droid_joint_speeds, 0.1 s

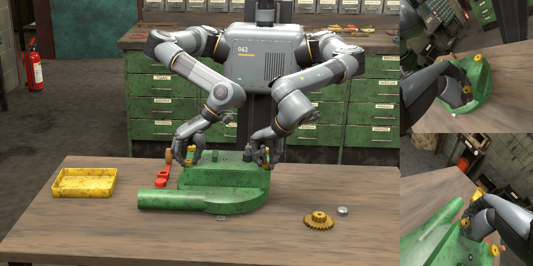R joints 92 43 -93 89 74 -100 137, 642 -153 136, 0 0 -100, 28 -96 0, 16, tips 16 31 123, 25 65 125, 6 64 124, -13 42 57. L joints 89 37 -80 56 134 -88 -92, 615 70 137, 0 1 -100, 61 79 0, 16, tips 16 -32 123, 25 -64 125, 6 -65 124, -13 -41 58. Torso joints 582. Base. Camera 1935 141 763, -91 -18 -38, -20 98 0

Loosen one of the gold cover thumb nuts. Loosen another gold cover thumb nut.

[-0.07, 0.65, -0.09, 0.77, -0.69, 0.97, -1.26, 0.99, 0.009, 0.020, -0.010, 0.000, -0.011, 0.000, 0.000, -0.011, -0.009, 0.000, 0.000, 0.000, 0.04, 0.87, -0.29, 1.37, -0.12, 1.61, 1.71, 0.99, 0.000, 0.000, 0.000, 0.000, 0.000, 0.000, 0.000, 0.000, 0.000, 0.000, 0.000, 0.000, 0.004, 0.000, 0.000, 0.00]
